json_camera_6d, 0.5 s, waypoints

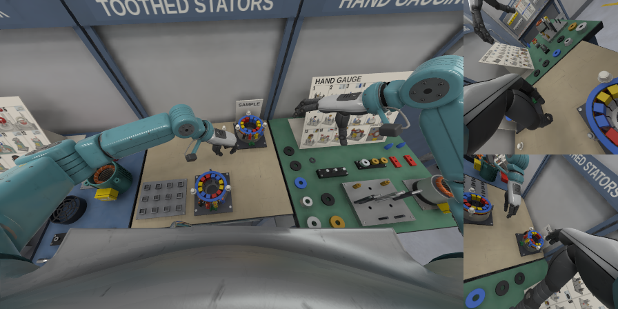R 254 -75 459, 0 51 86, -71 -60 36, 96, tips 15 -30 112, 21 123 113, 4 124 114. L -21 -7 585, 0 45 90, -98 19 -10, 15, tips 15 -26 124, 16 -68 126, 6 -44 71. Base. Camera 611, 0 -51 -86
{"right": {"position": [0.254, -0.075, 0.459], "rotation": [-0.702, 0.613, -0.362, -0.712, -0.603, 0.360], "gripper": 0.096, "thumb": [0.015, -0.030, 0.112], "index": [0.021, 0.123, 0.113], "middle": [0.004, 0.124, 0.114]}, "left": {"position": [-0.021, -0.007, 0.585], "rotation": [0.215, 0.874, -0.435, -0.977, 0.192, -0.097], "gripper": 0.015, "thumb": [0.015, -0.026, 0.124], "index": [0.016, -0.068, 0.126], "middle": [0.006, -0.044, 0.071]}, "base": [0.000, 0.000, 0.000]}

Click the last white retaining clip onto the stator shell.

{"right": {"position": [0.254, -0.075, 0.459], "rotation": [-0.702, 0.613, -0.362, -0.712, -0.603, 0.359], "gripper": 0.096, "thumb": [0.015, -0.030, 0.112], "index": [0.021, 0.123, 0.113], "middle": [0.004, 0.124, 0.114]}, "left": {"position": [-0.031, -0.145, 0.690], "rotation": [0.586, 0.782, -0.214, -0.800, 0.516, -0.305], "gripper": 0.015, "thumb": [0.015, -0.026, 0.124], "index": [0.015, -0.068, 0.126], "middle": [0.007, -0.044, 0.074]}, "base": [0.000, 0.000, 0.000]}
